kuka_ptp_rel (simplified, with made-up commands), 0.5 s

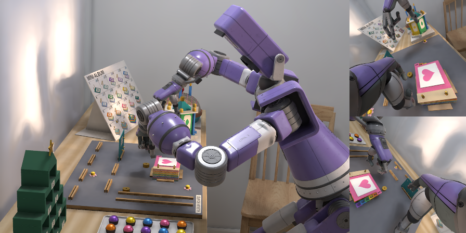R joints 135 54 -88 127 74 -71 52, 480 -104 174, 0 0 -100, 91 42 0, 96, tips 15 -13 123, 24 106 124, 7 106 125, -10 40 66. L joints 92 42 -49 102 89 -80 -20, 506 91 88, -10 -3 -99, -30 95 0, 15, tips 17 -26 106, 17 -69 108, 7 -43 70, -10 -41 63. Torso joints 329. Base. Camera 365 1854 763, 4 -96 -28, -100 -5 6

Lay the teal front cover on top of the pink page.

L: PTP_REL {A1 2.61, A2 -7.68, A3 -1.37, A4 -2.61, A5 -18.55, A6 5.20, A7 39.67}
L: GRIP(15.7)
L: SET_thumb({thumb_x -0.2, thumb_y 1.0, thumb_z 0.0})
L: SET_middle({middle_x 0.0, middle_y -0.6, middle_z 1.4})
L: SET_ring({ring_x 0.0, ring_y 0.0, ring_z 2.0})
